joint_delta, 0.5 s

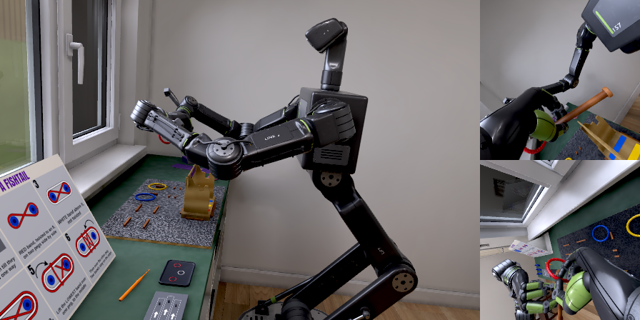R joints 51 30 -30 82 101 -76 83, 541 -63 284, -29 95 7, 59 24 -77, 0, tips 18 36 107, 19 53 108, 7 44 67, -10 42 60, -21 40 54. L joints 66 19 -49 64 125 -89 -75, 484 0 259, -21 -54 -81, 38 72 -58, 9, tips 14 -34 125, 23 -58 125, 6 -58 125, -10 -43 56, -22 -42 51. Torso joints 376. Base. Camera 285 1239 515, 1 -97 -24, -99 -3 10

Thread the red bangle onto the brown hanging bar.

R456519500601484533556500t500503499i501496498m500500500r500500499l500500500 L500500500499500500500491t500489497i499505498m500506497r500500500l501501501 B500500500
